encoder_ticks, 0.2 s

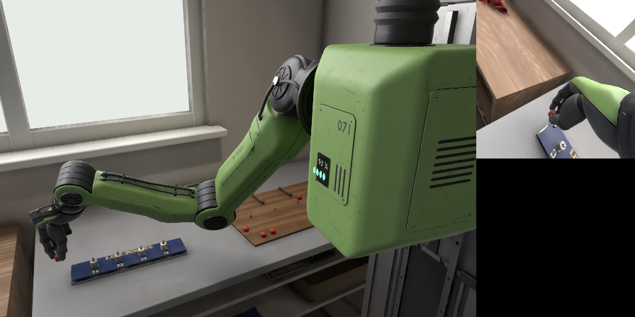R joints 20 29 95 -91 49, 544 -414 74, 0 0 -100, 59 -81 0, 4, tips 15 38 124, 23 61 126, 5 54 124, -10 43 56. Torso joints 641. Base. Camera 358 340 538, -28 -90 -34, -95 31 -1
2277,2381,3126,1008,2611,4,15,38,124,23,61,126,5,54,124,-10,43,56,641,0,0,2048

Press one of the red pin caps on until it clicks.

2278,2381,3124,1010,2611,0,18,58,115,21,44,119,5,48,121,-10,43,56,641,0,0,2047
